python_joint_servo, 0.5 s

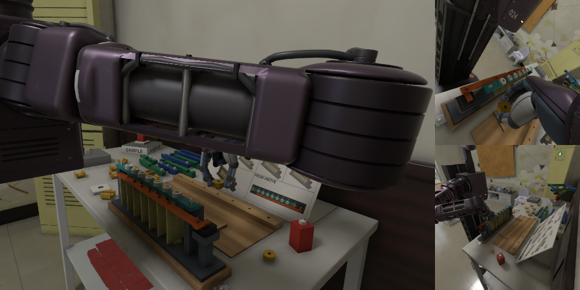R joints 74 68 -75 124 117 -75 -62, 332 -163 952, 1 -1 -100, -39 92 -1, 19, tips 13 22 104, 20 53 105, 5 54 105, -8 34 48, -18 34 44. Torso joints 639. Base. Camera -4 -522 1143, 66 71 -23, 74 -67 2
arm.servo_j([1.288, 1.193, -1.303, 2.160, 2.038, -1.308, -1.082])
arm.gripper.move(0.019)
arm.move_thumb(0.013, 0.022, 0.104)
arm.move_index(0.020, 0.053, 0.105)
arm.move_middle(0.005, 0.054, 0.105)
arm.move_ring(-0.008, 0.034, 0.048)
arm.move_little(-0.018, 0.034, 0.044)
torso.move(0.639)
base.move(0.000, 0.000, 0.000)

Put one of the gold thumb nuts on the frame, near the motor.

arm.servo_j([1.476, 1.152, -1.545, 2.304, 2.105, -1.296, -1.216])
arm.gripper.move(0.004)
arm.move_thumb(0.014, 0.034, 0.101)
arm.move_index(0.019, 0.048, 0.103)
arm.move_middle(0.005, 0.047, 0.103)
torso.move(0.636)
